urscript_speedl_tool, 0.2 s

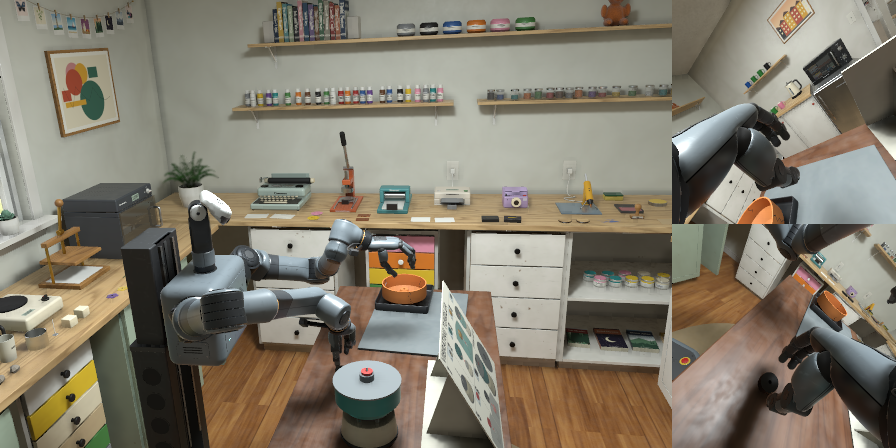R -30 877 1461, 0 100 0, 23 0 97, 51, tips 17 13 123, 27 80 125, 6 80 125, -13 40 67. L 174 699 1664, 45 89 3, -89 45 -7, 44, tips 16 -17 123, 26 -77 125, 6 -77 125, -15 -77 121. Base. Camera 943, -1 31 95, 100 5 0

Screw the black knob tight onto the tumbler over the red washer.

speedl(in_tool([0.000, -0.001, 0.041, 0.00, 0.00, 0.00]), a=5) # right
rq_move(120) # right
set_thumb([0.000, 0.000, 0.000]) # right
set_index([0.000, 0.000, 0.000]) # right
set_middle([0.000, 0.000, 0.000]) # right
set_ring([0.000, 0.000, 0.000]) # right
speedl(in_tool([0.000, 0.000, 0.000, 0.00, 0.00, 0.00]), a=5) # left
rq_move(138) # left
set_thumb([0.000, 0.000, 0.000]) # left
set_index([0.000, 0.000, 0.000]) # left
set_middle([0.000, 0.000, 0.000]) # left
set_ring([0.000, 0.000, 0.000]) # left
set_base([0.000, 0.000, 0.00])
